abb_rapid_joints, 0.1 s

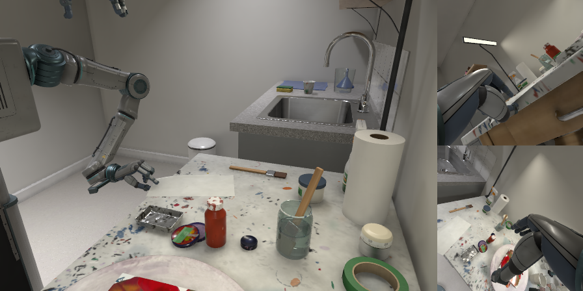R joints 133 13 99 88 67 107 -156, 415 120 519, 0 0 -100, 92 38 0, 93, tips 15 -10 122, 21 103 119, 4 105 123, -13 105 119, -28 101 98. L joints 53 68 38 117 -121 145 -95, 324 326 3, 79 24 -56, -54 -15 -83, 2, tips 15 -34 122, 16 -64 122, 7 -36 86, -8 -31 79, -18 -32 70. Torso joints 840. Camera 916 -322 476, -43 82 -37, 89 46 -2
T_ROB_R: MoveAbsJ [133.0,13.5,99.4,88.3,66.6,107.4,-155.9], vmax, fine, tool0;
T_ROB_R: g_MoveTo 93.1;
T_ROB_R: Set_thumb [14.8,-9.7,122.0];
T_ROB_R: Set_index [21.3,103.4,119.1];
T_ROB_R: Set_middle [3.9,105.1,122.9];
T_ROB_R: Set_ring [-12.6,105.4,119.5];
T_ROB_R: Set_little [-28.4,101.5,98.4];
T_ROB_L: MoveAbsJ [52.7,68.2,38.2,117.3,-121.4,144.6,-95.1], vmax, fine, tool0;
T_ROB_L: g_MoveTo 1.6;
T_ROB_L: Set_thumb [15.4,-33.6,121.7];
T_ROB_L: Set_index [15.7,-64.0,122.2];
T_ROB_L: Set_middle [6.5,-36.4,86.5];
T_ROB_L: Set_ring [-8.4,-31.5,78.5];
T_ROB_L: Set_little [-18.2,-32.1,70.5];
Set_torso [840.0];

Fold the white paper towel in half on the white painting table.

T_ROB_L: MoveAbsJ [53.0,68.6,38.0,117.7,-121.4,144.2,-95.1], vmax, fine, tool0;
T_ROB_L: g_MoveTo 0.2;
T_ROB_L: Set_thumb [15.4,-37.6,121.7];
T_ROB_L: Set_index [15.3,-64.3,122.2];
T_ROB_L: Set_middle [6.5,-36.0,86.1];
T_ROB_L: Set_ring [-9.1,-31.5,77.4];
T_ROB_L: Set_little [-17.9,-32.3,70.9];
